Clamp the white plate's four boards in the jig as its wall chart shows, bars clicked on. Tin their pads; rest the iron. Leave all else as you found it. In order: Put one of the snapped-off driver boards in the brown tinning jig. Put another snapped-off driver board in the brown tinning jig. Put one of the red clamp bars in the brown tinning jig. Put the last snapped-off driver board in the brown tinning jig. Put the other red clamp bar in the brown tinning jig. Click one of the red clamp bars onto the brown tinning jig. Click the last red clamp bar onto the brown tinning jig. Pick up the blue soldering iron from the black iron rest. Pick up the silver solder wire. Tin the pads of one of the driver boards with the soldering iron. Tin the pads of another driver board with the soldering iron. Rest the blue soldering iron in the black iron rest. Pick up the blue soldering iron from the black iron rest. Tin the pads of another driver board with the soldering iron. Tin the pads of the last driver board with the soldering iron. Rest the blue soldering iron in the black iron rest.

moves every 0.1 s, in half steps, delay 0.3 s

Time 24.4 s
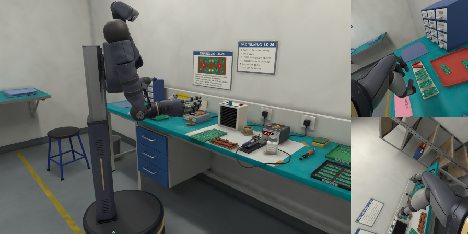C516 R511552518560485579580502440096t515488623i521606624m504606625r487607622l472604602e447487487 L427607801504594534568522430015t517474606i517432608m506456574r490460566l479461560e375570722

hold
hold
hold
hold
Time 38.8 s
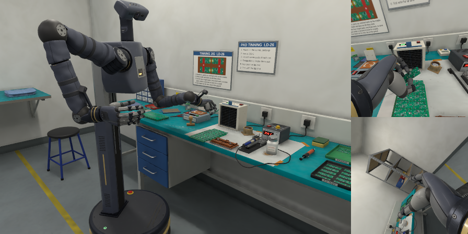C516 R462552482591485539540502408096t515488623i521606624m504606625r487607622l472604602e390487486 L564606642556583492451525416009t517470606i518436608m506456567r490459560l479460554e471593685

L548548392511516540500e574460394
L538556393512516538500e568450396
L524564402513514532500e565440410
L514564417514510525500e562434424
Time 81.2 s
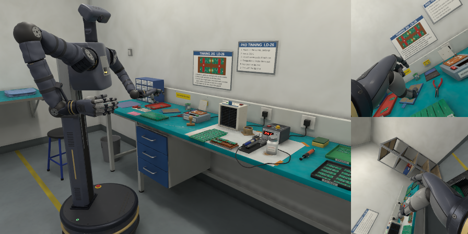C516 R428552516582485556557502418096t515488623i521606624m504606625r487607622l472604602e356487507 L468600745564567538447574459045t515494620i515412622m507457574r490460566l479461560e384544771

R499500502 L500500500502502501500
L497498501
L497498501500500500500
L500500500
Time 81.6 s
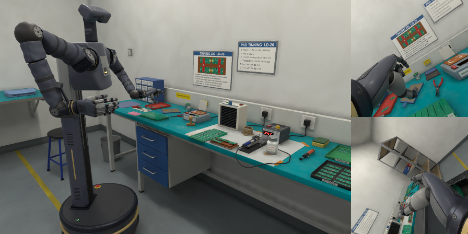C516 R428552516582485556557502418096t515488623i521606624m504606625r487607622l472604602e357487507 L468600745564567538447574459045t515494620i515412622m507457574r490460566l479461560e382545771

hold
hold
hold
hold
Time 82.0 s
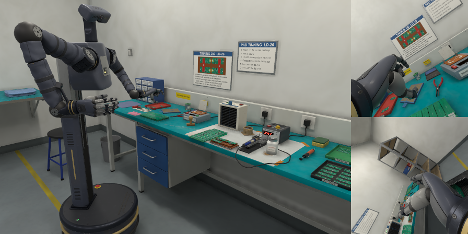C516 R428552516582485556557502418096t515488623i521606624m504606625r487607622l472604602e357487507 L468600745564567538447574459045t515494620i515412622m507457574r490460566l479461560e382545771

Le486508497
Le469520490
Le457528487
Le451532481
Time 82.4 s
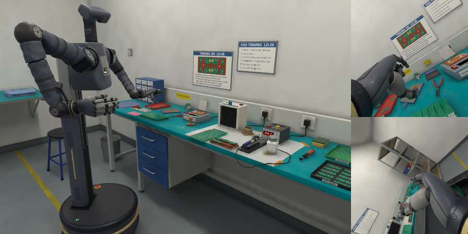C516 R428552516582485556557502418096t515488623i521606624m504606625r487607622l472604602e357487507 L468600745564567538447574459045t515494620i515412622m507457574r490460566l479461560e382545771

Le447536477
Le443540470
Le441546462
Le440548455
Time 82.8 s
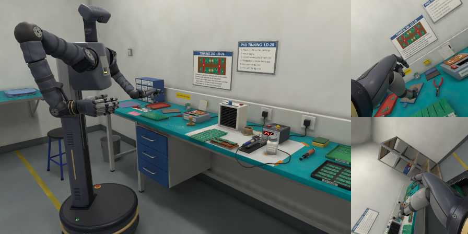C516 R428552516582485556557502418096t515488623i521606624m504606625r487607622l472604602e357487507 L468600745564567538446574459045t515494620i515412622m507457574r490460566l479461560e374550768

Le442550447
Le443550441
Le447550434
Le452550428
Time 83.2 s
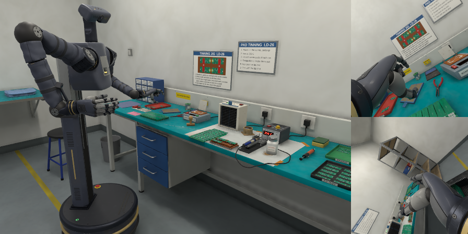C516 R428552516582485556557502418096t515488623i521606624m504606625r487607622l472604602e357487507 L468600745564567538446574459045t515494620i515412622m507457574r490460566l479461560e362559761

Le458548421
Le464548418
L499500502e470546414
Le478542412
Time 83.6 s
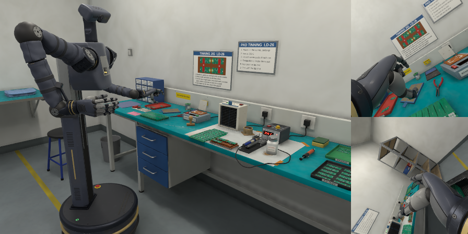C516 R428552516582485556557502418096t515488623i521606624m504606625r487607622l472604602e357487507 L468600745564567538446574459045t515494620i515412622m507457574r490460566l479461560e351570747

Le486538411
Le493536410
Le500532410
L497500505502500501500e501522428
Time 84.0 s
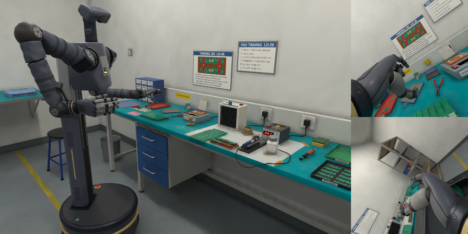C516 R428552516582485556557502418096t515488623i521606624m504606625r487607622l472604602e357487507 L468600745564567538446574459045t515494620i515412622m507457574r490460566l479461560e344580729

L486502522503500506500e491500482
L474502545507500513500e480478535
L460504572510498519500e469456572
L447506592513498523500e463440587
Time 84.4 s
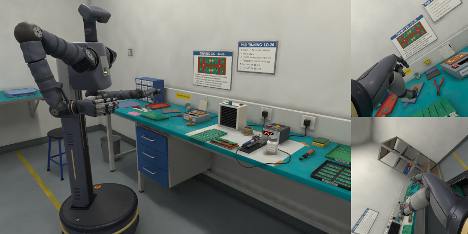C516 R428552516582485556557502418096t515488623i521606624m504606625r487607622l472604602e357487507 L468600746563567538446574460045t515494620i515412622m507457574r490460566l479461560e343586711

L442508603515500528500
L440508606512500529500
L439510608508500529500
L439516608502502530500
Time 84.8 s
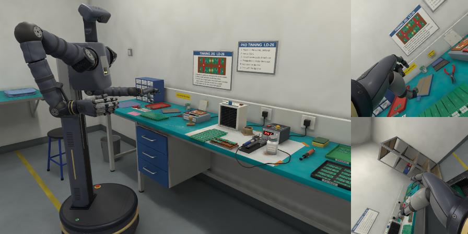C516 R428552516582485556557502418096t515488623i521606624m504606625r487607622l472604602e357487507 L458601762553572544436568465045t515494620i515412622m507457574r490460566l479461560e338578724

L439522608495504531500e489398578
L443524601490504528500e497412562
L456520581489504521500e504434545
L468516558489504517500e508454531
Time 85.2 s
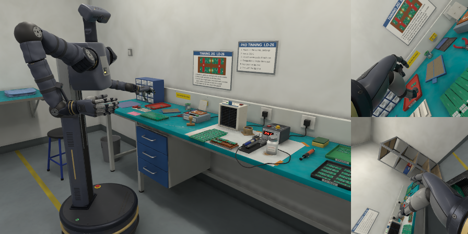C516 R428552516582485556557502418096t515488623i521606624m504606625r487607622l472604602e357487507 L444605785536581547421554469045t515494620i515412622m507457574r490460566l479461560e331559741

L472514549488502514500e508472520
L472514549488502514500e507488513
L470516548488502514500e508494511
L473516547489502512500e511496510
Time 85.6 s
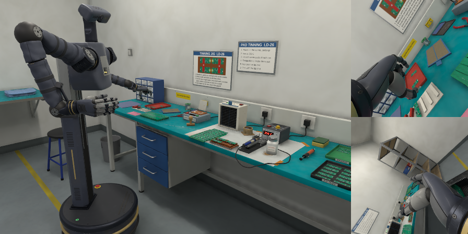C516 R428552516582485556557502418096t515488623i521606624m504606625r487607622l472604602e357487507 L435609801525589538413538468045t515494620i515412622m507457574r490460566l479461560e332544752

L474514545489502512500e514496512
L475514543489504512500e517494516
L473518542487504511500e518494516
L467524546485504510500e520506513
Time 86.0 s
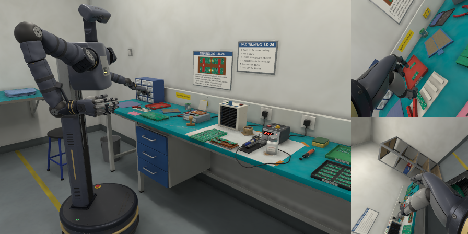C516 R428552516582485556557502418096t515488623i521606624m504606625r487607622l472604602e357487507 L429613811517594531410527466045t515494620i515412622m507457574r490460566l479461560e334542755

L462530550485504510500e522536500
L461532549485504508500e527560492
L454538548483506507500e541570490
L444552550479508505500e558560501
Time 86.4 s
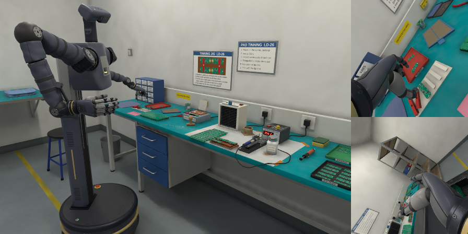C516 R428552516582485556557502418096t515488623i521606624m504606625r487607622l472604602e357487507 L422617820509597521407516467045t515494620i515412622m507457574r490460566l479461560e338541758

L446554542480506503500e565538514
L461540531487504502500
L476520519492502503500
L487508507
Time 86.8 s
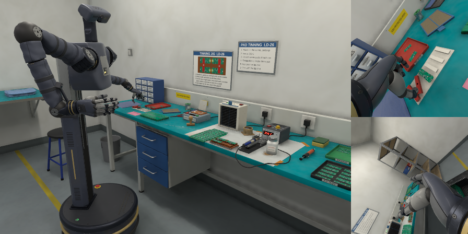C516 R428552516582485556557502418096t515488623i521606624m504606625r487607622l472604602e357487507 L411627830506600507405508469045t515494620i515412622m507457574r490460566l479461560e347554757

hold
hold
hold
hold
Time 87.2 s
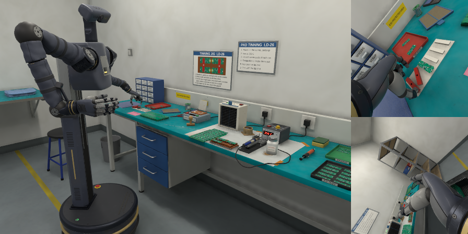C516 R428552516582485556557502418096t515488623i521606624m504606625r487607622l472604602e357487507 L407631834505600501405505470045t515494620i515412622m507457574r490460566l479461560e355557760

hold
hold
L507512490500504500500
L515524481502508501500
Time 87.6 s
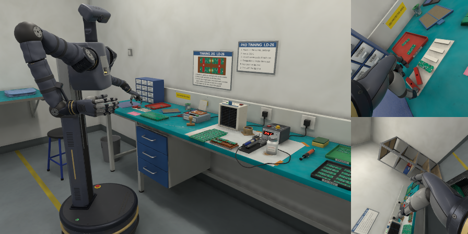C516 R428552516582485556557502418096t515488623i521606624m504606625r487607622l472604602e357487507 L407631834505600501405505470045t515494620i515412622m507457574r490460566l479461560e355557760

L514528482502508501500
L507524490
L502522496
L500520500
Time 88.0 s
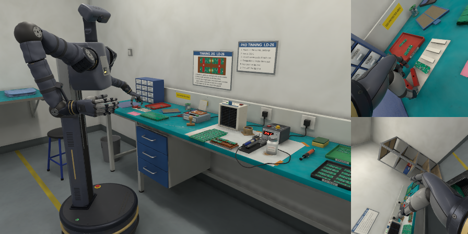C516 R428552516582485556557502418096t515488623i521606624m504606625r487607622l472604602e357487507 L409634831504600502404505474045t515494620i515412622m507457574r490460566l479461560e356558759

L500512500
Lt497500501
L500502500
hold
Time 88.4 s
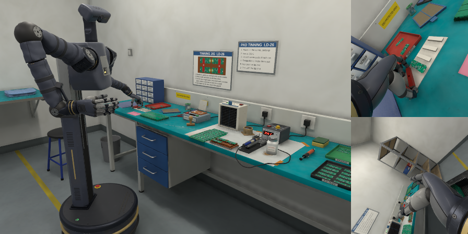C516 R428552516582485556557502418096t515488623i521606624m504606625r487607622l472604602e357487507 L409638830505600502403505475045t515494620i515412622m507457574r490460566l479461560e358561758

hold
Lt500498497i500504494
Lt501495492i500505493
Lt501495492i500505493
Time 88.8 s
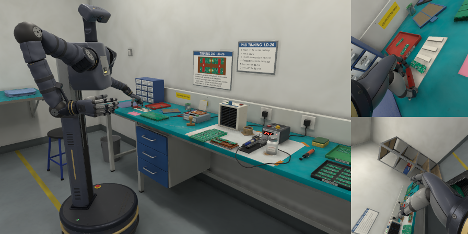C516 R428552516582485556557502418096t515488623i521606624m504606625r487607622l472604602e357487507 L409638830504600502403505474045t514494621i515412622m507457574r490460566l479461560e359561758

Lt501496499i500501502
Lt501494504i501507503m500500499r500500498l500500498
Lt501488504i502514501m500500497r500500497
Lt501485501i502516498r500500497l501500497
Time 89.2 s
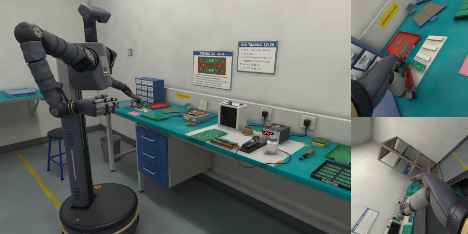C516 R428552516582485556557502418096t515488623i521606624m504606625r487607622l472604602e357487507 L409639830504600502403505475039t515491614i515416614m507457574r490460566l479461560e359561758

Lt501484499i502515496m500500497r500500497
Lt501484497m500500497r500500497l501499497
Lm500500497r500500497
Lm500500497r500500497l500500498
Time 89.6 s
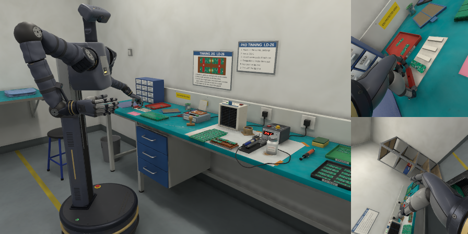C516 R428552516582485556557502418096t515488623i521606624m504606625r487607622l472604602e357487507 L409638830505600502403505475037t515490619i516418618m507456571r490460563l479461557e359561758

Li501514497m500500497r500500497l500500498
L500496500
L500480500m500500497r499499498l500499498
L502464496
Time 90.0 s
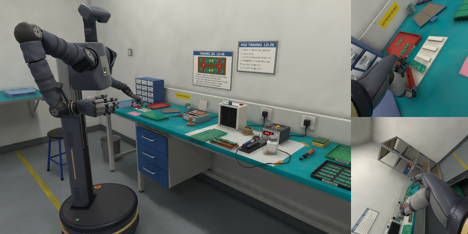C516 R428552516582485556557502418096t515488623i521606624m504606625r487607622l472604602e357487507 L409638830504600502403505475037t515490618i516418617m507456567r491460560l479460554e359561758

L509454487503498499500
L518446474506494501500m500499499r500499499l500499499
L530436455509488500500
L540428437513486498500e423472471
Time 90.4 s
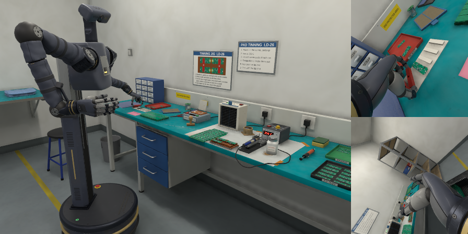C516 R428552516582485556557502418096t515488623i521606624m504606625r487607622l472604602e357487507 L410633830504600502403505474037t515490618i516418617m507456564r490459557l479459552e355559758

L544430419515484492500r500498499e427486457
L548434408517480489500e437500449
L549444397517480484500e453536430
L549450394517478480500e475582406
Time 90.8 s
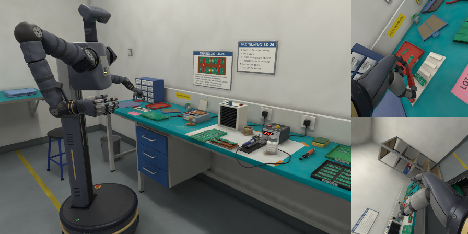C516 R428552516582485556557502418096t515488623i521606624m504606625r487607622l472604602e357487507 L416620820504599511406508467038t515490618i516418617m507455563r490459556l478458551e341553754

L552454396516476479500e504608389
L556460398511476479500e533614386
L564468400505474478500e556608389
L567476406500472478500e559582413
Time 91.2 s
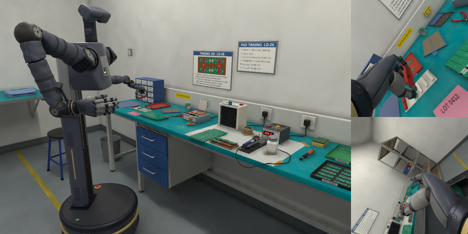C516 R428552516582485556557502418096t515488623i521606624m504606625r487607622l472604602e357487507 L427608798513596525414524454038t515490618i516418617m507455563r490457556l478458551e330560739

L566482417498472478500e550552443
L557488430494476481500e540534467
L541494452494484486500e529520484
L526496471497490492500e516510495
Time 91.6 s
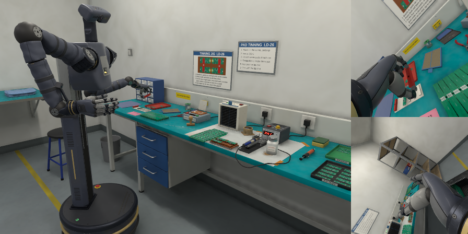C516 R428552516582485556557502418096t515488623i521606624m504606625r487607622l472604602e357487507 L441601778523592532430539440038t515490618i516418617m507455563r490457556l478458551e340582716

L512498486498496495500e507504499
hold
hold
hold
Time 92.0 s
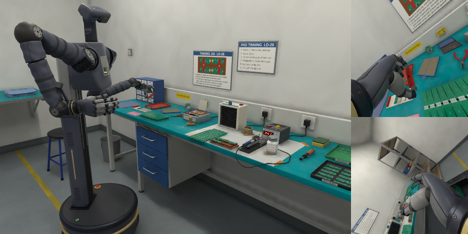C516 R428552516582485556557502418096t515488623i521606624m504606625r487607622l472604602e357487507 L449599768528590532441543431038t515490618i516418617m507455563r490457556l478458551e346587712

hold
hold
B501500499
B505500492
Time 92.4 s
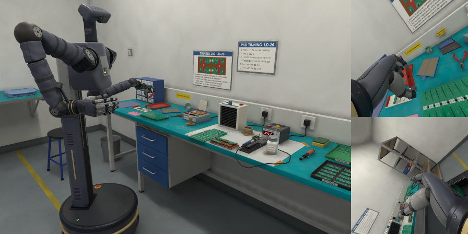C516 R428552516582485556557502418096t515488623i521606624m504606625r487607622l472604602e357487507 L449600768529590531441543431038t515490618i516418617m507455563r490457556l478458551e346587711

B512500480
L505500498t503484498i501514497 B521500470
R504502497 B528499463
B534499456
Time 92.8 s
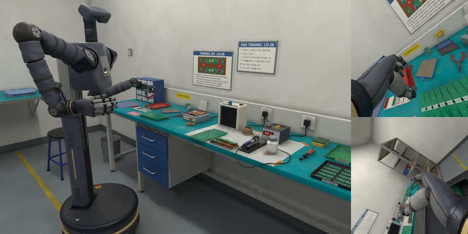C516 R426552515583485554555502416096t515488623i521606624m504606625r487607622l472604602e356487507 L453599766530590531440543433038t515490618i516418617m507455563r490457556l478458551e348587712

B539499448
R498500499 B543499441
L501500498t500484498 B546499433
L502500496502500501500 B547498429
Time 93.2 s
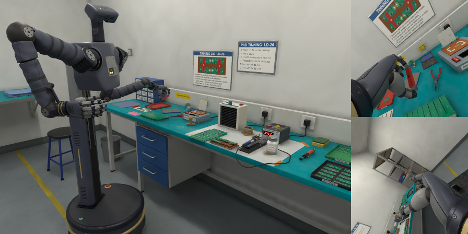C516 R420552505590485541542502409096t515488623i521606624m504606625r487607622l472604602e349487508 L484600750534590526430543442038t516490618i515418617m507455563r490457556l478458551e370588712

B547498426
B546498428
B544499432
B540499437
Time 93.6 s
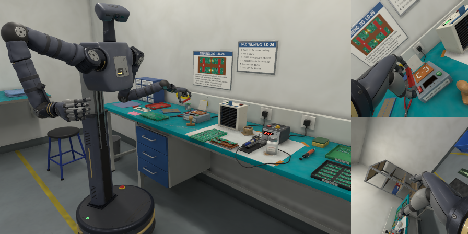C516 R410552493597485521521502402096t515488623i521606624m504606625r487607622l472604602e342487511 L525600718538590519419543459038t516490617i515418617m507455563r490457556l478458551e404588706

B535499443
B529500452
L496498503 B522500464
R499498502 B514500475
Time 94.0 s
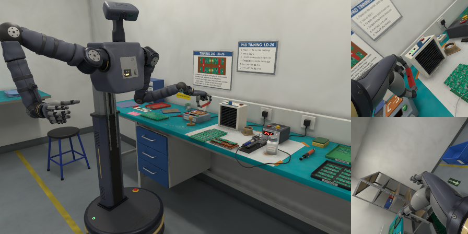C516 R398552483599485501502502400096t515488623i521606624m504606625r487607622l472604602e335487515 L556600681541590511413543476038t516490617i515418617m507455563r490457556l478458551e436588693

L497500505 B506501486
R501498503 L496500507
hold
hold
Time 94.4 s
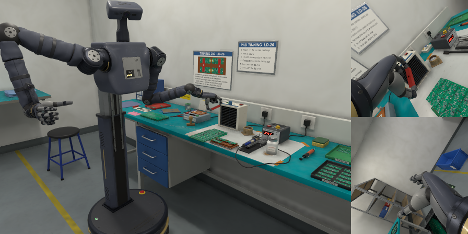C516 R392552480599485492492502400096t515488623i521606624m504606625r487607622l472604602e331487518 L567600662542590507411543484038t516490617i515418617m507455563r490457556l478458551e451588683

hold
Lt500484498
hold
hold
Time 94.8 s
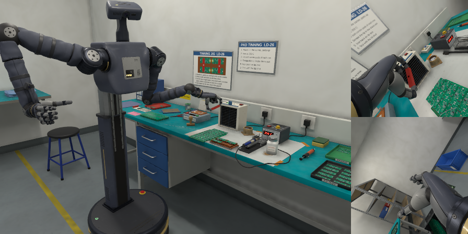C516 R392552480599485492492502400096t515488623i521606624m504606625r487607622l472604602e331487518 L567600663542590507411543484038t516490617i515418617m507455563r490457556l478458551e452587683

hold
hold
hold
L504502480495496502500e514506494 B500500500
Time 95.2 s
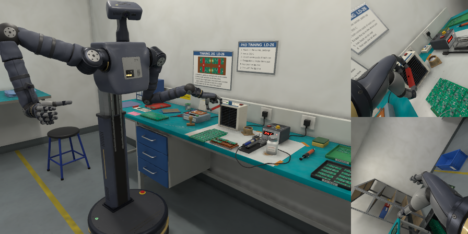C516 R392552480599485492492502400096t515488623i521606624m504606625r487607622l472604602e330487518 L567600663542590507411543484038t515490617i515418617m507455563r490457556l478458551e452587683

L508504459489490503500e531514484
L515506433485482503500e551520475
L519510413481476506500e570526462
L518514397478472511500e583528444
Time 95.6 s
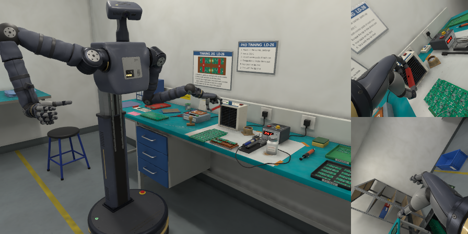C516 R391552480599485492492502400096t515488623i521606624m504606625r487607622l472604602e330487518 L567600660541591505411542481038t515490617i515418617m507455563r490457556l478458551e453588683

L514522388478470516500e588526431
L507534388483468523500e590520423
L497548394489466530500e584514413
L490560402496466534500e577504414
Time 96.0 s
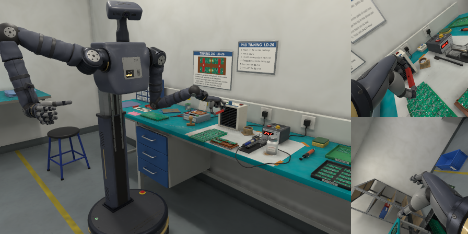C516 R392552480599485492492502400096t515488623i521606624m504606625r487607622l472604602e330487519 L571603640535593499414532460038t515490617i515418617m507455563r490457556l478458551e466593675

L484568410501468537500e563500411
L481570429510474532500e541498413
L479568446517482527500e523496422
L483554464517488520500e516494443
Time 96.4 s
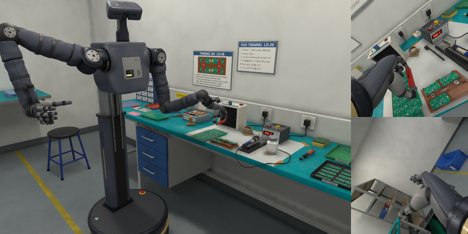C516 R392552480599485492492502400096t515488623i521606624m504606625r487607622l472604602e330487518 L569614619515599499423512438038t515490617i515418617m507455563r490457556l478458551e483596657

L489536478511492513500
L493518492505496507500
L498506499
hold
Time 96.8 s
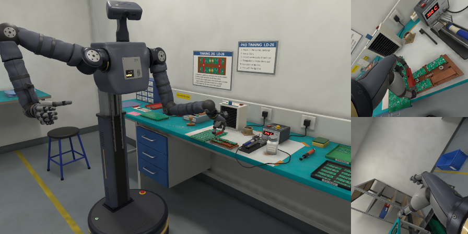C516 R392552480599485492492502400096t515488623i521606624m504606625r487607622l472604602e330487518 L564627609497599511430506429038t515490617i515418617m507455563r490457556l478458551e490595641

hold
hold
hold
hold
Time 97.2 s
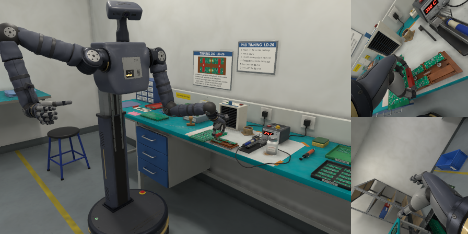C516 R392552480599485492492502400096t515488623i521606624m504606625r487607622l472604602e330487518 L564629608495599512431505428038t515490617i515418617m507455563r490457556l478458551e491595639

hold
hold
hold
hold
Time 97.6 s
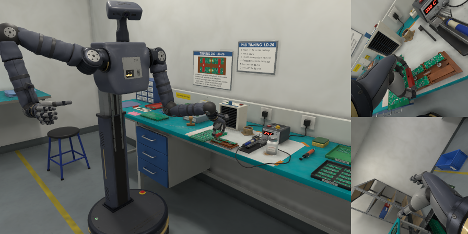C516 R392552480599485492492502400096t515488623i521606624m504606625r487607622l472604602e330487518 L564629608495599512431505428038t515490617i515418617m507455563r490457556l478458551e491595639

hold
hold
hold
hold
